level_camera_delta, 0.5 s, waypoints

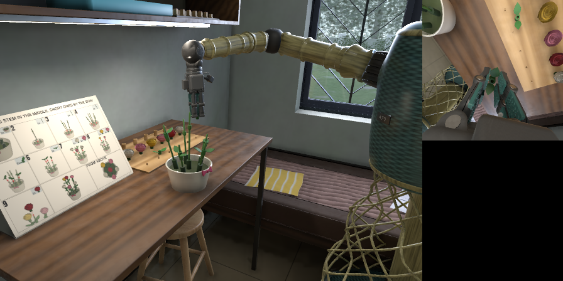R -49 315 1192, 8 99 -9, -29 11 95, 20. Camera 493, 1 34 94, 100 -2 0

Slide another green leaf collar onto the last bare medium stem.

R492425334491558490480
